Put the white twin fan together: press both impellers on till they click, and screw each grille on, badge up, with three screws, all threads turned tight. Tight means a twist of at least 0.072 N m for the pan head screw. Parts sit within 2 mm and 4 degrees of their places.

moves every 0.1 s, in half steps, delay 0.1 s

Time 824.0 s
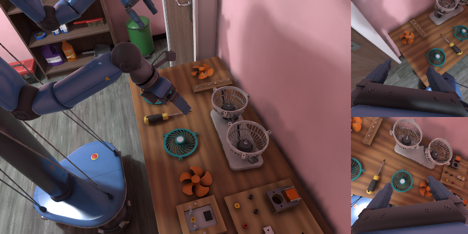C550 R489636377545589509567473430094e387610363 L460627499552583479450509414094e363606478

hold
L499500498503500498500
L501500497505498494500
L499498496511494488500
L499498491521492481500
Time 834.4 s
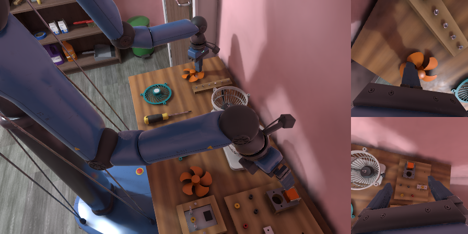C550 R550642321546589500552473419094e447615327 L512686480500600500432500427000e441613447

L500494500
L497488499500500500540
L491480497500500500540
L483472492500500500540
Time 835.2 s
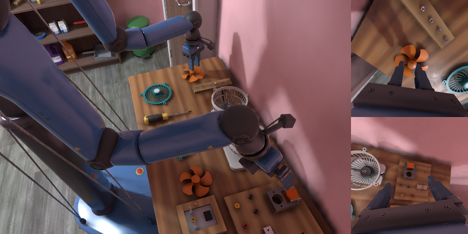C550 R550642321546589500552473419094e447615327 L505678477500600500432500427045e433615444

L492496496
hold
L500500500
hold
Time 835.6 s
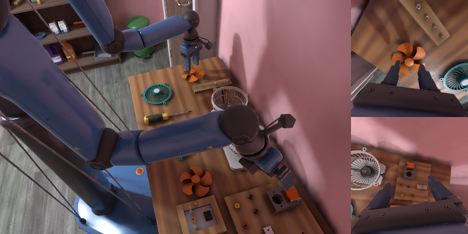C550 R550642321546589500552473419094e447615327 L504678477500600500432500427047e432615443

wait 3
L499500498
L497498499
L497498499
hold
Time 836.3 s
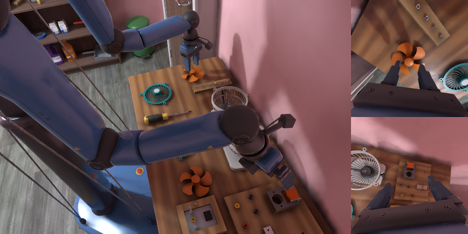C550 R550642321546589500552473419094e447615327 L504678477500600500432500427047e432615443

hold
L500508500
L500520500
L501530502
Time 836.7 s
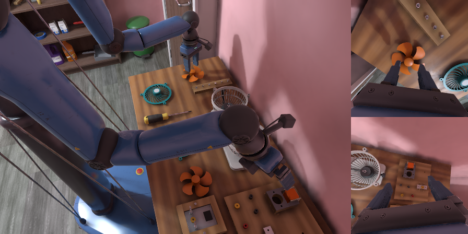C550 R550642321546589500552473419094e447615327 L504680477500600500432500427047e432615443

L501536502
L501528502
L500516500
L500508500
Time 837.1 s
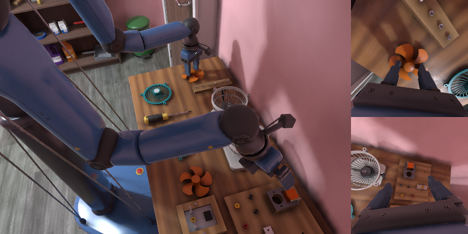C550 R550642321546589500552473419094e447615327 L504686477500600500432500427047e433615444

hold
hold
L500500500500500500460
L500500500500500500460
L500500500500500500460
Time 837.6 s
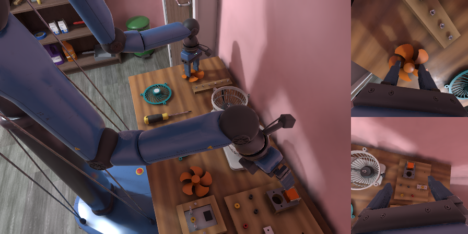C550 R550642321546589500552473419094e447615327 L504686477500600500432500427047e433615444

hold
L500500500500500500466
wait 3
L502498499
L502494496
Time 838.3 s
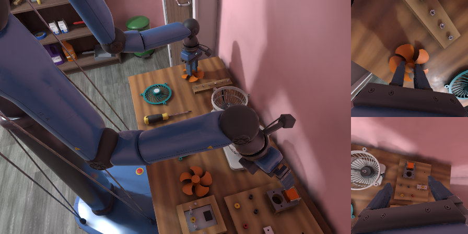C550 R550642321546589500552473419094e447615327 L504686477500600500432500427026e433615444

L503484491
L504472485
L509454477
L513438469
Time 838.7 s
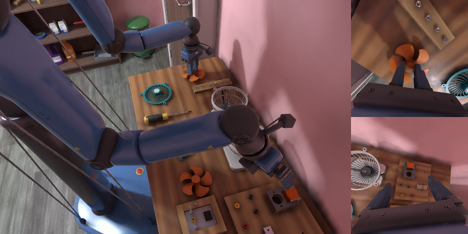C550 R550642321546589500552473419094e447615327 L505682474500600500432500427026e432615443

L516424460
L519416453
L523418445
L526426439
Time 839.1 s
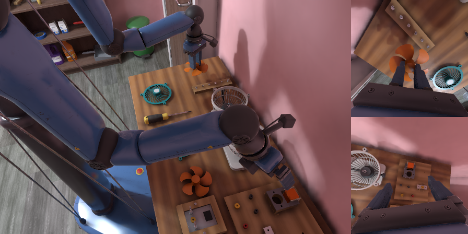C550 R550642321546589500552473419094e447615327 L509664465500600501432501427026e434615441

L529440429
L534456421
L537474412
L540488405
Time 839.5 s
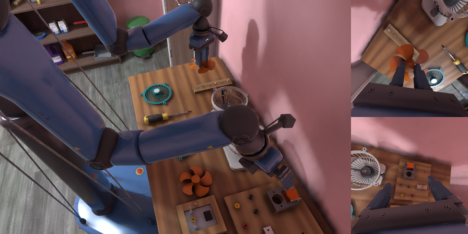C550 R550642321546589500552473419094e447615327 L516652449500600501432500427026e441614438

L543496400
L543500400
L542500401
L540498403
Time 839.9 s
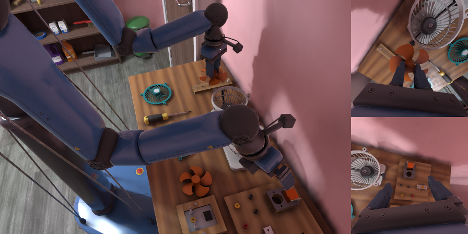C550 R550642321546589500552473419094e447615327 L526652427499600501432500427026e450610432

L535498413
L531500428
L523500448
L515498465
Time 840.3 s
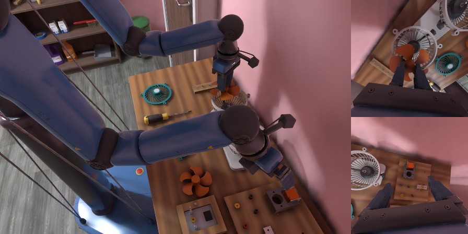C550 R550642321546589500552473419094e447615327 L533652408500600501432500427026e457606425

L506498481
L503498493
L501500497
hold
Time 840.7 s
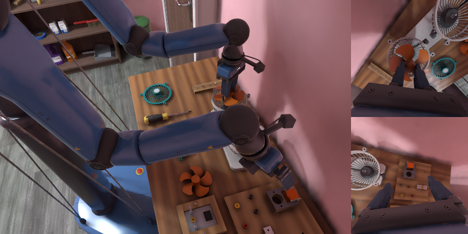C550 R550642321546589500552473419094e447615327 L535652405500600500432500427026e459605424

hold
hold
L498500501
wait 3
L501506502
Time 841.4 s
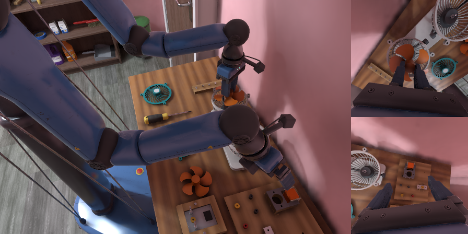C550 R550642321546589500552473419094e447615327 L535652405500600500432500427026e458606424

L504514502
L506522501
L506530501
L504532502
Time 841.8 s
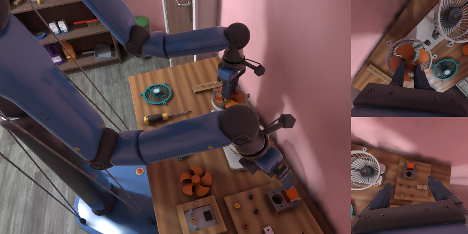C550 R550642321546589500552473419094e447615327 L536657405500600500432500427026e459605424

L501528502
L500522500
L500518500
L500512500
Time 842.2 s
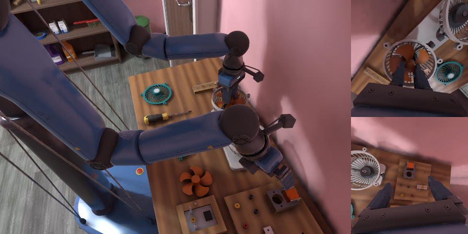C550 R550642321546589500552473419094e447615327 L536662405500600500432500427026e459605424

L500506500
hold
hold
hold
L498504501
